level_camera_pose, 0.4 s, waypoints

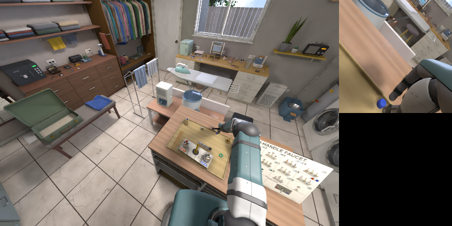R 459 885 619, 0 100 0, 39 0 92, 3, tips 15 33 124, 16 60 126, 6 44 74. Base. Camera 941, 0 71 70, 100 0 0
R615721405500600500539500592003t500500500i500500500m500500500 B500500500

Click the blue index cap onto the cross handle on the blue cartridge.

R615727405500600500539500592004i500501500m500500501
